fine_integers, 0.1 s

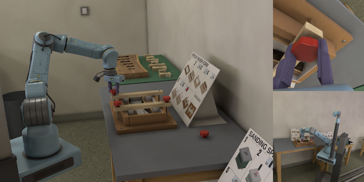R 550 133 115, 0 0 -100, -26 97 0, 33. Base. Camera -559 -1313 693, 63 71 -31, 74 -67 -5
55018,13342,11533,-4085,31116,-27,3256,0,0,0

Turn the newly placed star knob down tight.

54947,13271,11337,-4065,31119,-19,0,-4,-7,0
